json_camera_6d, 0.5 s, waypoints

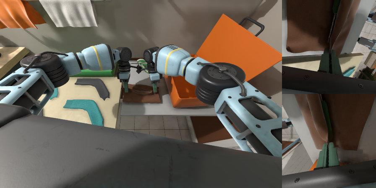R 88 -25 589, 14 83 54, -2 -54 84, 3. L -90 -25 591, 1 87 49, 1 49 -87, 3. Base. Head 9 57. Camera 1309, 0 -54 -84
{"right": {"position": [0.088, -0.025, 0.589], "rotation": [-0.989, 0.132, 0.059, -0.022, -0.544, 0.839], "gripper": 0.003}, "left": {"position": [-0.090, -0.025, 0.591], "rotation": [1.000, -0.015, 0.003, 0.010, 0.486, -0.874], "gripper": 0.003}, "base": [0.000, 0.000, 0.000], "head": [0.162, 0.999]}

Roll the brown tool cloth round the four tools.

{"right": {"position": [0.089, -0.024, 0.599], "rotation": [-0.989, 0.136, 0.059, -0.020, -0.514, 0.857], "gripper": 0.000}, "left": {"position": [-0.089, -0.026, 0.600], "rotation": [1.000, -0.015, 0.002, 0.009, 0.455, -0.890], "gripper": 0.005}, "base": [0.000, 0.000, 0.000], "head": [0.161, 0.999]}
